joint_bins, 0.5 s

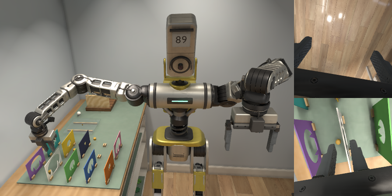R joints 49 105 -69 79 -82 86 155, 198 -652 157, -26 0 -97, 0 100 0, 26. L joints 134 26 -121 66 -51 99 -147, 502 197 429, 0 0 -100, 0 100 0, 110. Torso joints 441. Base. Camera 1104 -19 860, -90 -12 -41, -11 99 -4

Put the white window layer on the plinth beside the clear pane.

128 127 129 127 127 129 129 60 126 127 128 125 128 128 127 255 128 132 128 128
